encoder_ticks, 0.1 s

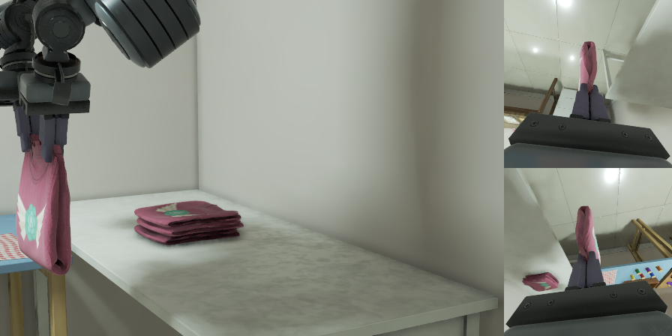R joints 28 37 -75 137 -83 -51 79, 160 -58 281, 0 32 -95, -100 -1 0, 6. L joints 23 41 -70 139 -81 -52 75, 157 70 281, 1 -33 -94, 100 1 0, 7. Torso joints 666. Base. Camera -153 -1278 437, 47 87 -15, 88 -48 0
2362,2474,1196,3607,1108,1466,2951,6,2307,2515,1247,3625,1127,1462,2900,7,666,0,0,2048

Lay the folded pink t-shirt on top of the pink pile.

2363,2472,1196,3606,1108,1468,2951,5,2309,2517,1249,3625,1127,1465,2900,5,666,15,15,2051
